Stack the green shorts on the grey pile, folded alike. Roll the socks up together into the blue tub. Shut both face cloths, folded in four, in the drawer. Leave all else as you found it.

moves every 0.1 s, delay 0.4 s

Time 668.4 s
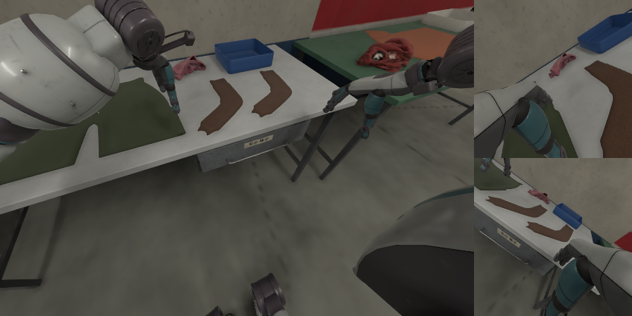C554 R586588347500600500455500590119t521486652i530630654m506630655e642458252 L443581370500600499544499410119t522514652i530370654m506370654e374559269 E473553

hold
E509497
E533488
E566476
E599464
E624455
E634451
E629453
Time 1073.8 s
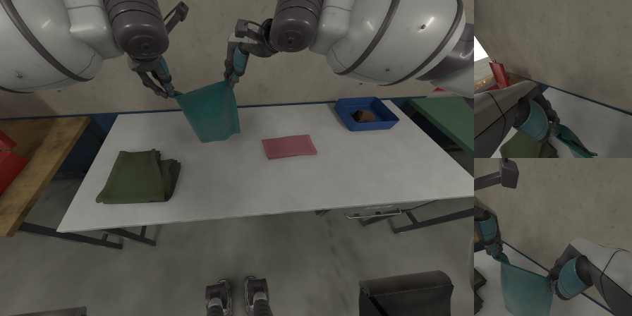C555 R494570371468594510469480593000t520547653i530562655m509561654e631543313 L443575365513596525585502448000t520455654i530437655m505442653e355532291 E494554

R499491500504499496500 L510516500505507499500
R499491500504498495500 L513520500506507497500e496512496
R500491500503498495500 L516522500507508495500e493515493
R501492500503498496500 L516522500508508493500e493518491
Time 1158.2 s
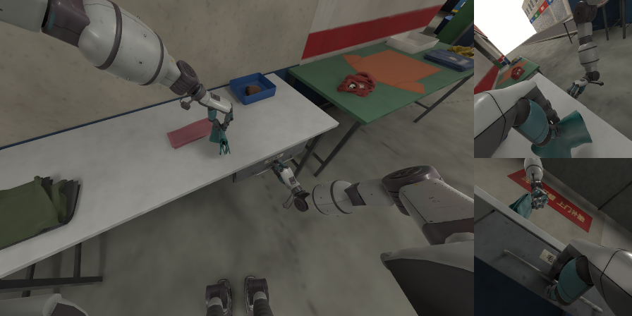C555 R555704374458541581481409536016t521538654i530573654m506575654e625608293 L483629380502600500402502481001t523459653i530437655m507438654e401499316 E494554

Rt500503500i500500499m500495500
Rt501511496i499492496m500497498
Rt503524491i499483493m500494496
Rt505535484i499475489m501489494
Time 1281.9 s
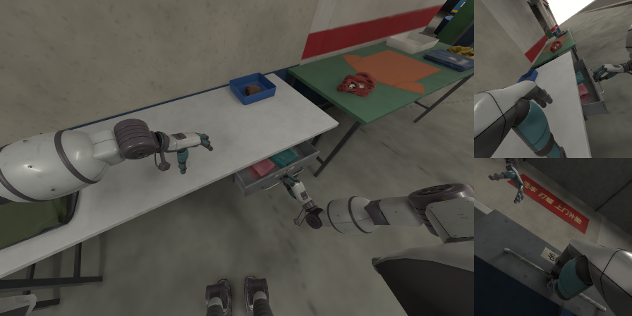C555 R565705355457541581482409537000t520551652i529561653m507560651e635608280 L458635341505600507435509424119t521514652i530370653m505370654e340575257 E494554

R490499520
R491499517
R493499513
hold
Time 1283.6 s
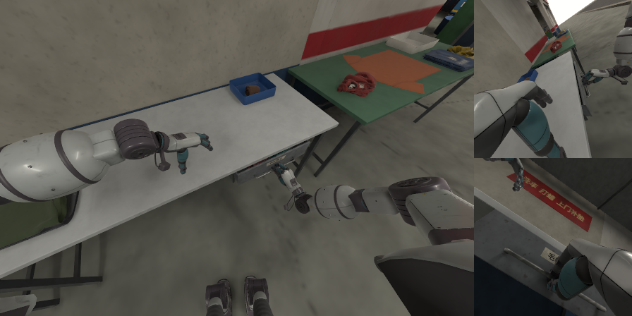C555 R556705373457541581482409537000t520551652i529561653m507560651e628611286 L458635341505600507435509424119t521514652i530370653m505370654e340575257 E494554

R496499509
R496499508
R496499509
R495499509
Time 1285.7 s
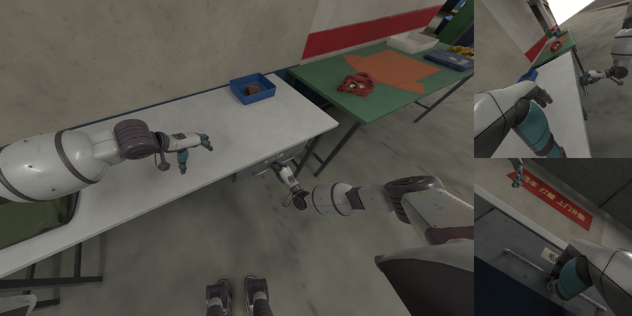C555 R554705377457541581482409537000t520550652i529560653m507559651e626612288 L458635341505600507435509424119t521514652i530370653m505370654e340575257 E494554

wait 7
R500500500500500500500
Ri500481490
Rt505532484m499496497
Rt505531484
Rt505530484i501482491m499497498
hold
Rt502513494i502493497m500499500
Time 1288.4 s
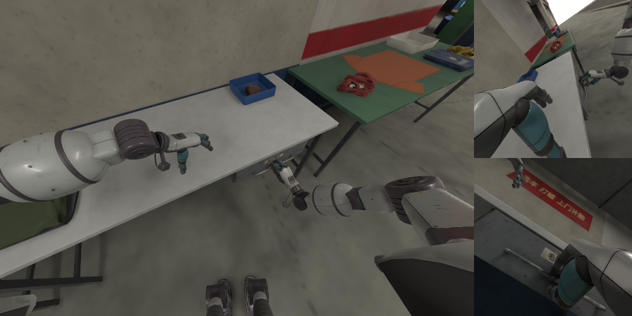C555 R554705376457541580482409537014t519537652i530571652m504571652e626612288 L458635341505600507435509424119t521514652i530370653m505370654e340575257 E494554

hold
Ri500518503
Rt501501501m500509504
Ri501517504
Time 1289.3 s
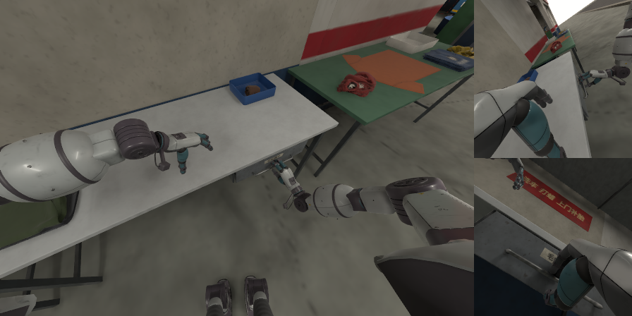C555 R555706374457541581482409536037t521529653i529587653m507588654e626612287 L458635341505600507435509424119t521514652i530370653m505370654e339575258 E494554

Ri502518503m499506503
hold
Ri502518502m498506502
Rm498505501
hold
Rm499505501
hold
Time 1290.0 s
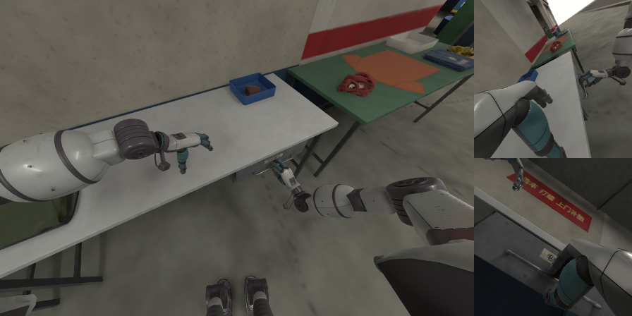C555 R555706374457540581482408536037t522530654i530586655m506588656e626612287 L458635341505600507435509424119t521514652i530370653m505370654e339575258 E494554

Rm500504501
hold
hold
Ri501519501m500503501
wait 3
Rm500503501
Ri501520502
Rm501502501
hold
hold
Rm500502501
hold
Rm500501501
hold
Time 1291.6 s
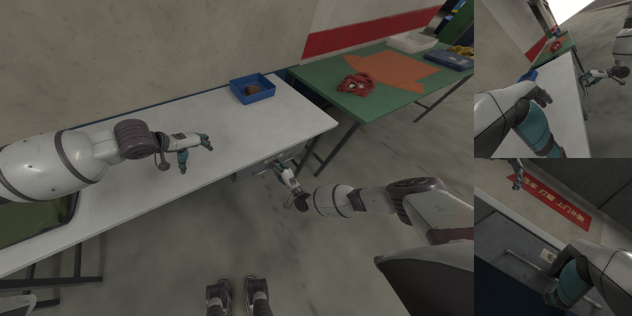C555 R555705375457540581482408536036t522530654i530586654m506587655e626612287 L458635341505600507435509424119t521514652i530370653m505370654e339575258 E494554

hold
R496499505500501499500i501521502
R499499500
R502499494
R505498489m500499499
R508499483i500507500
R511500477i499490499m500499499
R515499474498500499500i499483499
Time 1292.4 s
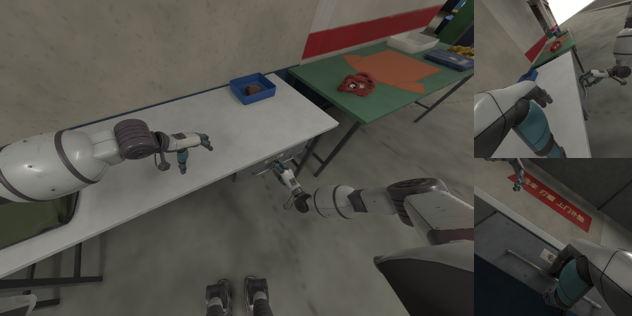C555 R556705373457540581482408535040t522530654i530593656m506588656e627612286 L458635341505600507435509424119t521514652i530370653m505370654e340575257 E494554

R515496473497500498500i499485499e519486489
R515490472496500497500i500491499e524479489
R514484473495500497500e528473487
R513481475493500496500
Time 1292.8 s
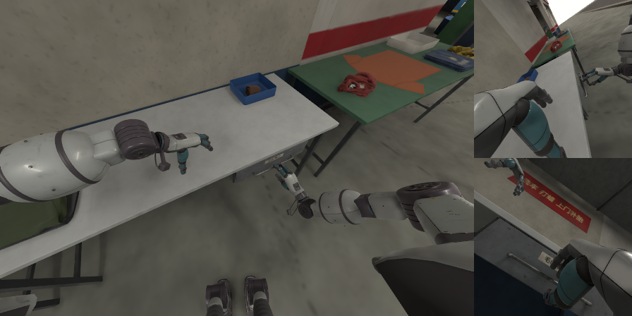C555 R559705366458540581482409536044t522530654i531602656m506587655e631611282 L458635341506600507435509424119t521514652i530370653m505370654e340575257 E494554

R511478479493500496500
R508478483493500496500
R506478486493500497500
R505478490494499497500
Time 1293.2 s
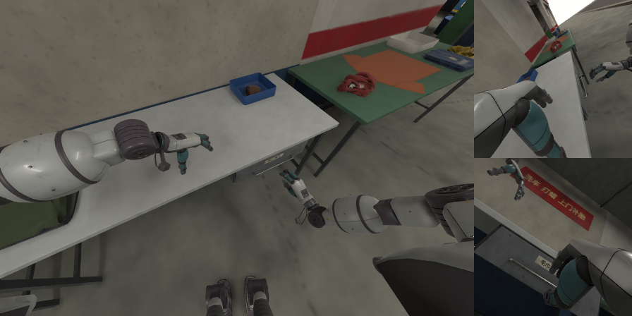C555 R565702354460547579478412542036t522530654i530587655m506587654e641602277 L458635341505600507435509424119t521514652i530370653m505370654e340575257 E494554

R504480492495499498500
R503482494495499498500
R502485495496500498500
R501490498498500499500
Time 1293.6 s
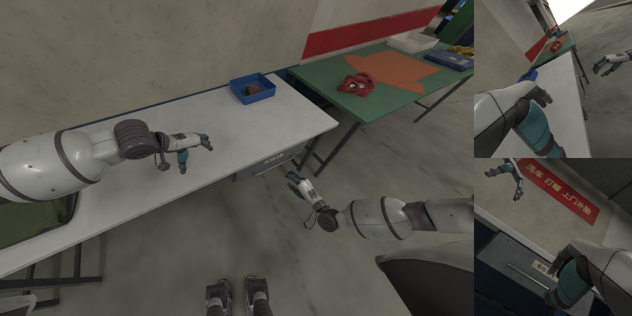C555 R569692345465559573473419553036t522530654i530586655m506587654e652589270 L458635341505600507435509424119t521514652i530370653m505370654e340575257 E494554

hold
hold
R500500501
hold
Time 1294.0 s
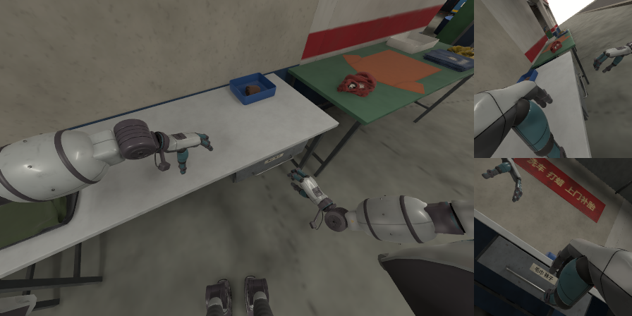C555 R571685342467565569470424557036t522530654i530586655m506587654e658580265 L458635341505600507435509424119t521514652i530370653m505370654e340575257 E494554

hold
hold
hold
hold
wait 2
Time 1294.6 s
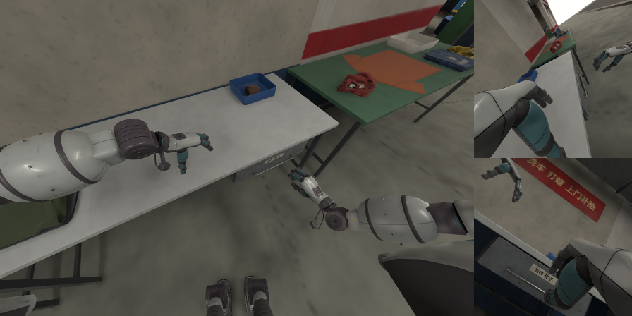C555 R571685342466565568470424557036t522530654i530586655m506587654e659579265 L458635341505600507435509424119t521514652i530370653m505370654e340575257 E494554

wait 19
R501499499t500498500i500501500m500501500
R502498498499500500500t500495500i500505500m500505500
R502497497t500491500i500508500m500508500
R503496496499500499500t500490500i500510500m500510500
R503496495t500489500i500511500m500511500
R503495495498499499500t500489500i500511500m500511500
R503495494t500488500i500511500m500511500
R505494494498500499500t500488500i500511500m500511500
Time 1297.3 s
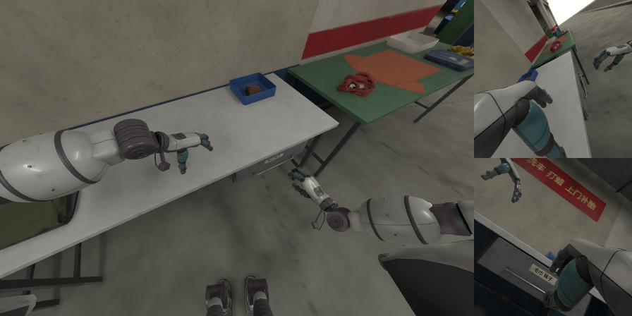C555 R571684341466565568470424558049t522523654i530593655m506593654e659578264 L458635341505600507435509424119t521514652i530370653m505370654e340575257 E494554

R505494493497500499500t500489500i500511500m500511500
R505493493t500489500i500511500m500511500
R505493493498500499500t500489500i500511500m500511500
R505494493498500499500t500489499i500510500m500511500
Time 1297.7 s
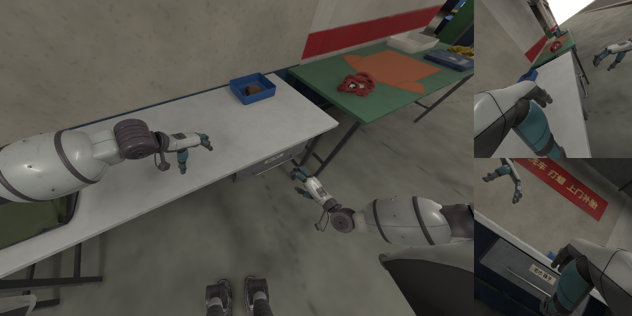C555 R573682339467567566469426560077t521509654i530607655m506607655e661575261 L458635341505600507435509424119t521514652i530370653m505370654e340575257 E494554

R505494494498500499500t500490498i500509499m500511500
R505494494498499500500i500506499
R504495495498499500500
R504496495498500499500
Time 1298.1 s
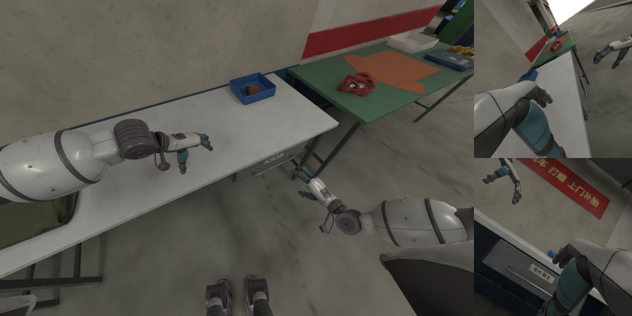C555 R575679336468570563467429562107t521494654i530622655m506621655e663571258 L458635341505600507435509424119t521514652i530370653m505370654e340575257 E494554

R503496495
R502496496499500500500
R502497497499500500500
R502497498499500499500
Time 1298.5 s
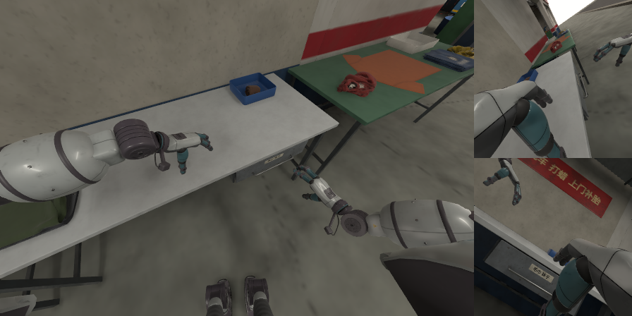C555 R577677333468572561466431564119t521487652i530629654m506630655e665567254 L458635341505600507435509424119t521514652i530370653m505370654e340575257 E494554

hold
hold
R500500499
hold
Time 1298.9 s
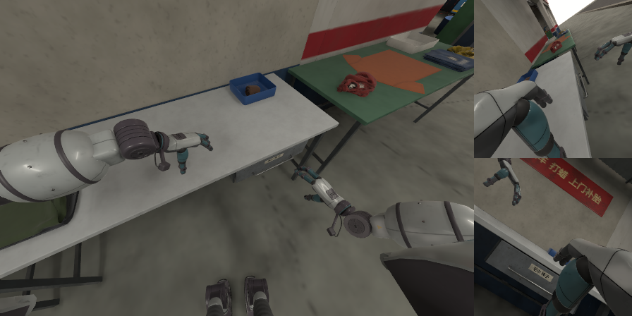C555 R578675331469574560466432565119t521486652i530630653m506630655e666565252 L458635341505600507435509424119t521514652i530370653m505370654e340575257 E494554

R500500500
hold
E504499
E521496
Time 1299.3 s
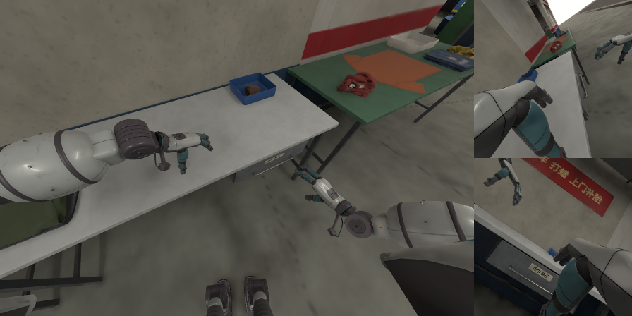C555 R578675331469574560466433566119t521486652i530630653m506630655e667564251 L458635341505600507435509424119t521514652i530370653m505370654e340575257 E494554

E550490
E584484
E614478
E635474
E642473
E636474
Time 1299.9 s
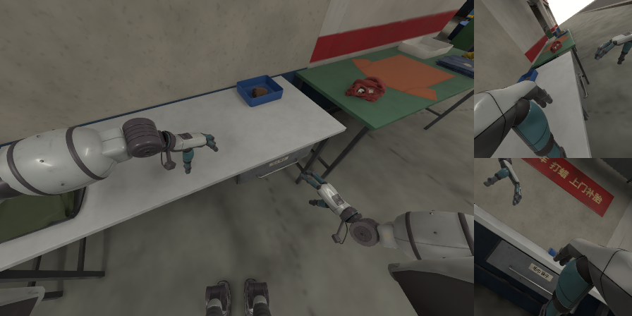C554 R586675325474574562471433568119t521486652i530630653m506630655e668564238 L467635343506600506430509430119t521514652i530370653m505370654e342576269 E499554

E616478
E585484
hold
hold
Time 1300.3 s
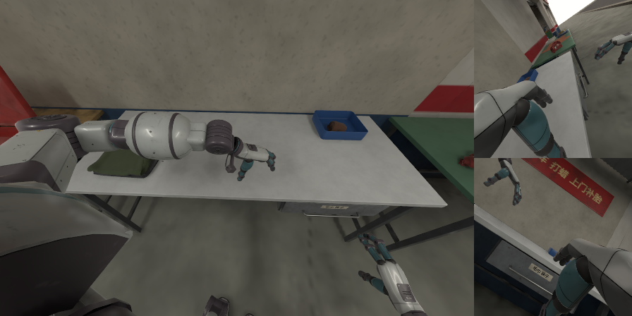C548 R622677267508574567509433573119t521486652i530630653m506630655e650566151 L528638343508600503404509474119t521514652i530370653m505370654e383578341 E529548

hold
hold
hold
hold
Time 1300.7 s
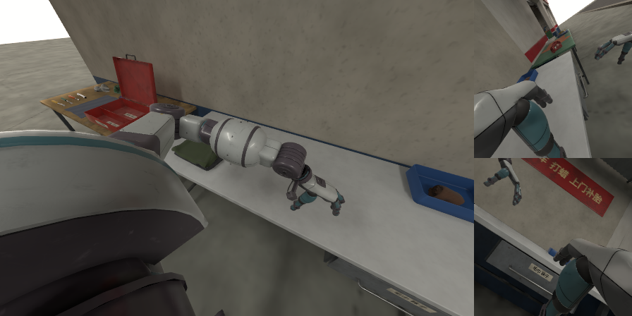C543 R627679213535574558538433564119t521486652i530630653m506630655e605568096 L572639320509600499402509516119t521514652i530370653m505370654e439580377 E553543

hold
hold
hold
hold
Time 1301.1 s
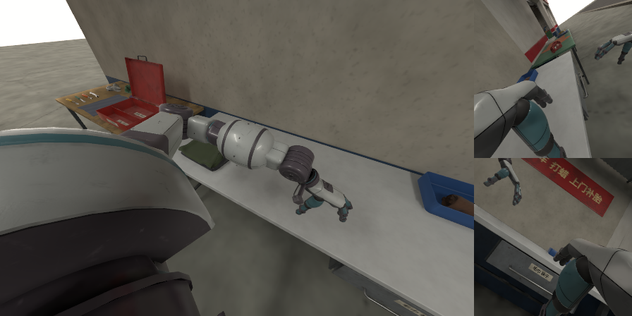C543 R626679210536574557540433563119t521486652i530630653m506630655e602568093 L574639318509600499402509518119t521514652i530370653m505370654e443580379 E554543

hold
hold
hold
hold
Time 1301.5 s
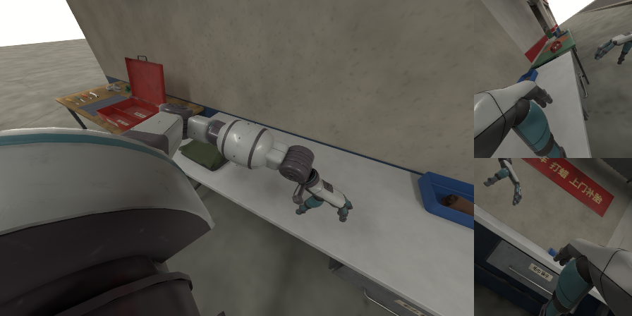C543 R626679210536574557540433563119t521486652i530630653m506630655e602568093 L574639318509600499402509518119t521514652i530370653m505370654e443580379 E554543

hold
hold
hold
hold
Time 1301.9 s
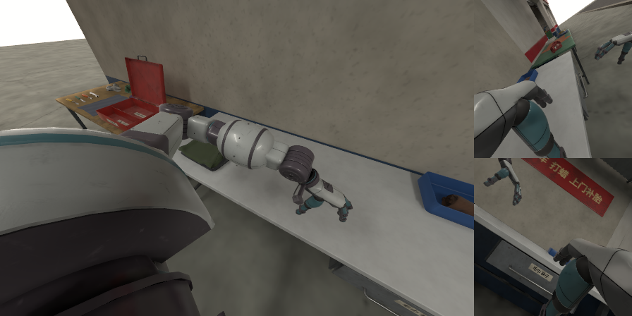C543 R626679210536574557540433563119t521486652i530630653m506630655e602568093 L574639318509600499402509518119t521514652i530370653m505370654e443580379 E554543

done
